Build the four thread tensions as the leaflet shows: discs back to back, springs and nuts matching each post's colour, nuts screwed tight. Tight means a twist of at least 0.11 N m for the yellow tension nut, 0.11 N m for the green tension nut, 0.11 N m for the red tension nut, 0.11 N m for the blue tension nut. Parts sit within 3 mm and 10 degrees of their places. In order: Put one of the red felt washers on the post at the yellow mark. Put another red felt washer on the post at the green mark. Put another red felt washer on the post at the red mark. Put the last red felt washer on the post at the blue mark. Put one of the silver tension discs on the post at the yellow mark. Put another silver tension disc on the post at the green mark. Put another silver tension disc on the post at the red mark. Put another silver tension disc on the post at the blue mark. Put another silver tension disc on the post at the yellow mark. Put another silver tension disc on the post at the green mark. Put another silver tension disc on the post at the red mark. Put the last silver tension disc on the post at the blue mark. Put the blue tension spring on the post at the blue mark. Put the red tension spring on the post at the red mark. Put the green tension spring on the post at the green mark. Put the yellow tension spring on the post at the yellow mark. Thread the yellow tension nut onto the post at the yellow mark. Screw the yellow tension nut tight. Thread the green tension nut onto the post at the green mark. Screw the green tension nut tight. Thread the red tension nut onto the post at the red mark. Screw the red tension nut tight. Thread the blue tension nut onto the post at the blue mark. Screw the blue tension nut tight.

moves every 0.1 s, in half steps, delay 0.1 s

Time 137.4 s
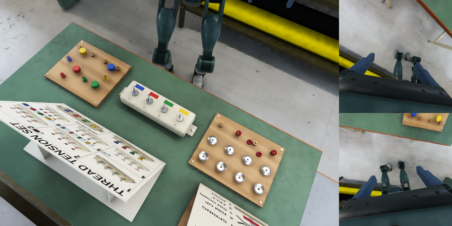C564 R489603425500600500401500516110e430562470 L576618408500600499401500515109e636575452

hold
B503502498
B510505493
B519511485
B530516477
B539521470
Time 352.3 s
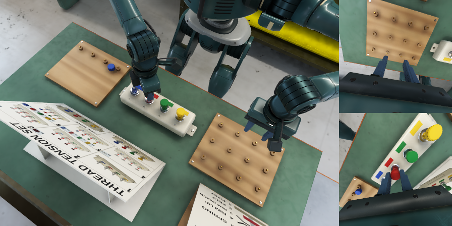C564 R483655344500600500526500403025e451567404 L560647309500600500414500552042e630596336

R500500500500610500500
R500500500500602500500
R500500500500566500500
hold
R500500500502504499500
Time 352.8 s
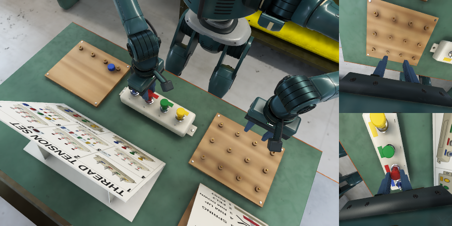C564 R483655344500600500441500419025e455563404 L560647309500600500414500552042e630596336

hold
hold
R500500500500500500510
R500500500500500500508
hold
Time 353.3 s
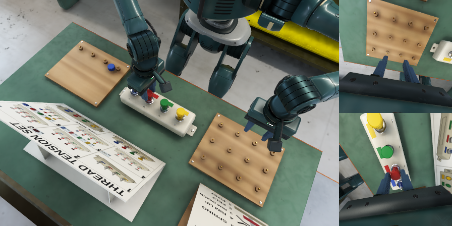C564 R483655344500600500441500419033e455563404 L560647309500600500414500552042e630596336

hold
R503500500500492500500
R501502502500454500500
R500502500500412500500
R499500498500390500500
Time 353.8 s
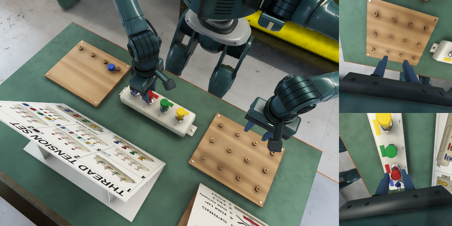C564 R483655344500600500470500405033e452566404 L560647309500600500414500552042e630596336

R499500498500386500500
R500500500500386500500
R500500500500388500500
R500500500500386500500
R500502500500384500500
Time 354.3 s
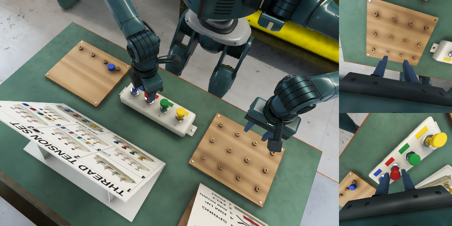C564 R483655344500600500558500419033e446572403 L560647309500600500414500552042e630596336

R500502500500386500500
R500500500500386500500
R500500500500386500500e487520500
R500500500500386500500
R500500500500384500500
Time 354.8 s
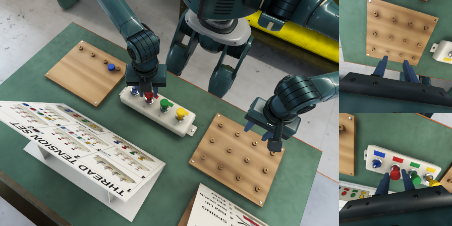C564 R483655344500600500600500509033e441579403 L560647309500600500414500552042e630596336

R500502500500386500500
R500500500500386500500
R500500500500384500500e493514500
R500500500500386500500
R500500500500386500500
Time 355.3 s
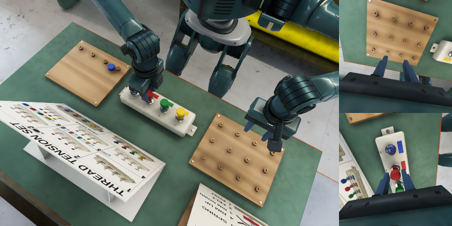C564 R483655344500600500542500591033e438585403 L560647309500600500414500552042e630596336

R498500501502386499500
R500502500502384499500
R500502500500386500500
R500500500500386500500e497510500
R500498500500384500500
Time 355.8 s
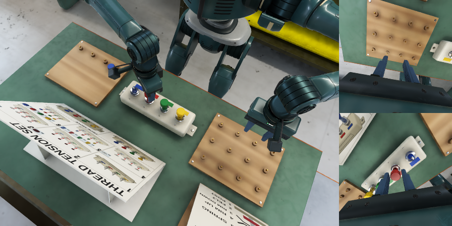C564 R483655344500600500443500582033e436590403 L560647309500600500414500552042e630597336

R500500500500386500500
R501502502500386500500
R500500500500384500500
R500500500500384500500
R499500498500394500487e500506497
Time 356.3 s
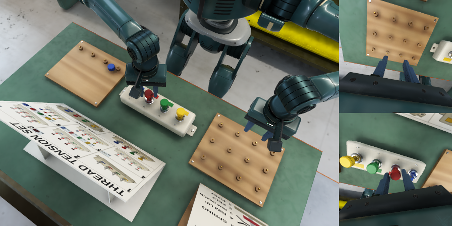C564 R483655344500600500400500492033e435594403 L560647309500600500414500552042e630597336

R500500500500434500500
R500500500500488500500
R500500500500546500500
R500500500500590500500
R500500500500610500494
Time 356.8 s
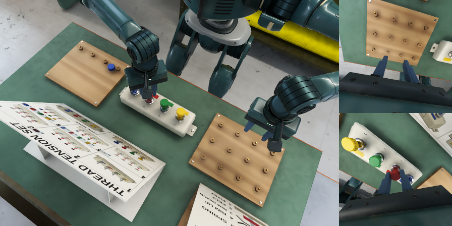C564 R483655344500600500403500476025e435594403 L560647309500600500414500552042e630596336

R500500500500612500500e504482502
R500500500500616500500
R500500500500614500500
R500500500500614500500
R500500500500614500500
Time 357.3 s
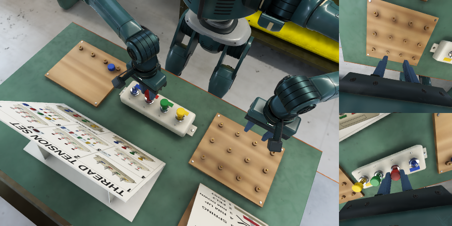C564 R483655344500600500429500571025e436591403 L560647309500600500414500552042e630597336

R500500500500614500500e507480500
R500500500500614500500
R500500500500614500500
R500500500500614500500
R500500500500614500500e510478500
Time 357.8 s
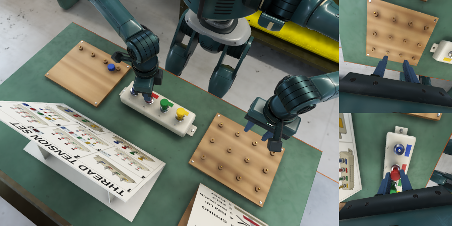C564 R483655344500600500535500594025e438586403 L560647309500600500414500552042e630596336

R500500500500614500500
R500500500500614500500
R500500500500614500500
R500500500500614500500e514476499
R500500500500614500500
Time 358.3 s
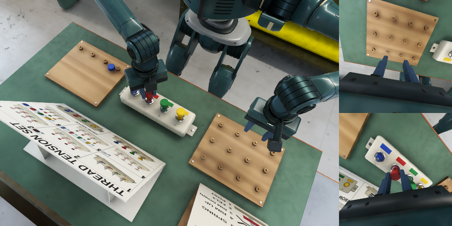C564 R483655344500600500598500518025e440580403 L560647309500600500414500552042e630596336

R500500500500614500500
R500500500500612500500
R500500500500614500500e520472500
R500500500500616500500
R500498500500614500500
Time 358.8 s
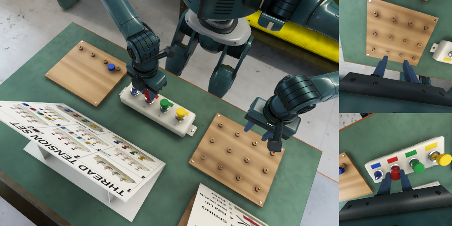C564 R483655344500600500565500424025e445574403 L560647309500600500414500552042e630596336

R500498500500614500500
R502498499500612500500
R502498499500614500500
R502498499500614500500e534468502
R502498499500608500500
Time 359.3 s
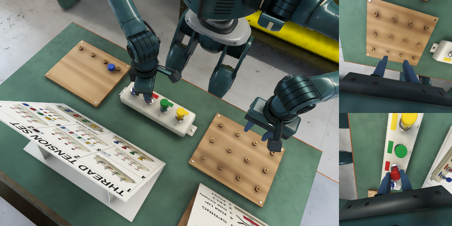C564 R483656344500600500478500403025e449569403 L560647309500600500414500552042e630596336

R502498499500568500500
hold
R502498499500504500500
hold
hold
R502498499500498500510
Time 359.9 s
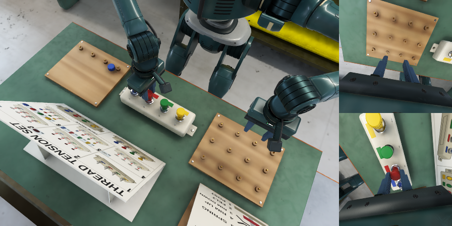C564 R483656344500600500440500420025e454565404 L560647309500600500414500552042e630597336

R500498500500498500508
hold
hold
R500500500500492500500
R500500500500454500500
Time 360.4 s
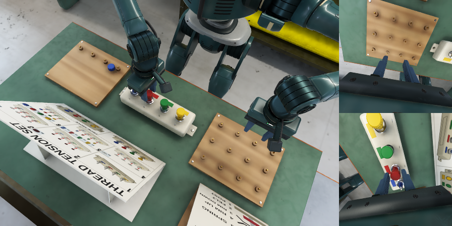C564 R483655344500600500441500419033e454565404 L560647309500600500414500552042e630597336

R500500500500412500500
R498502501500390500500
R500502500500386500500
R500502500500386500500
R500500500500386500500
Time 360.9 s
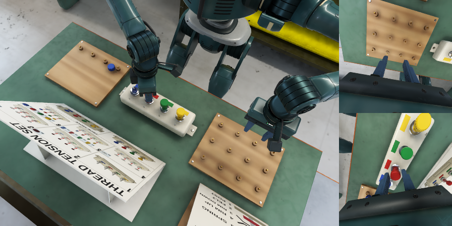C564 R483655344500600500531500405033e447572403 L560647309500600500414500552042e630597336

R498500501500386500500
R500500500500386500500
R500502500500386500500
R500502500500386500500e487520500
R500500500500386500500
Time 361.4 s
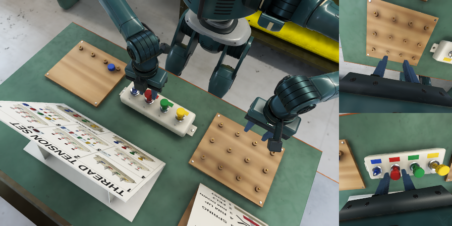C564 R483655344500600500598500479033e442579403 L560647309500600500414500552042e630597336

R500500500500386500500
R500500500500386500500
R500500500500386500500
R500500500500386500500
R500500500500386500500e493512500
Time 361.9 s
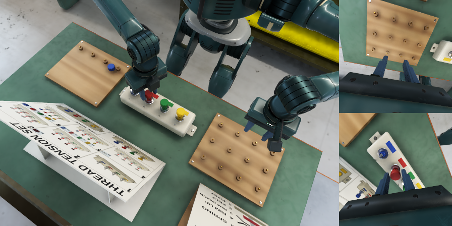C564 R483655344500600500568500573033e438585403 L560647309500600500414500552042e630597336

R500502500500386500500
R500500500500386500500
R500502500502384499500
R500500500500386500500
R500500500500386500500
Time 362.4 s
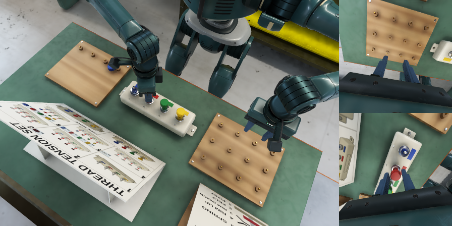C564 R483655344500600500481500598033e437588403 L560647309500600500414500552042e630596336

R500500500500384500500
R500500500500386500500e497510500
R500500500500386500500
R500500500500386500500
R500500500500386500500
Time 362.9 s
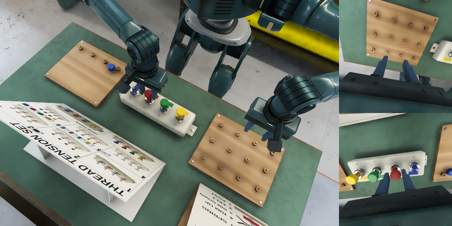C564 R483655344500600500403500524033e435593403 L560647309500600500414500552042e630597336

R500500500500386500500
R500500500500394500487
R500502500500434500500
R500502500500486500500e503494498
R500500500501546502500
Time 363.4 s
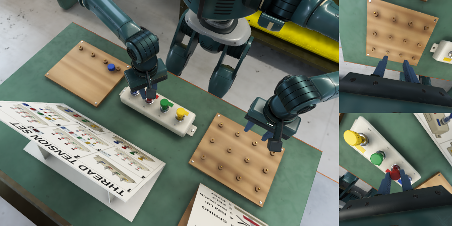C564 R483655344501600500411500455026e435596403 L560647309500600500414500552042e630597336

R500502500501590502500
R500500500500610500494
R500500500498614501500
R500500500498614501500e504482502
R500500500500614500500
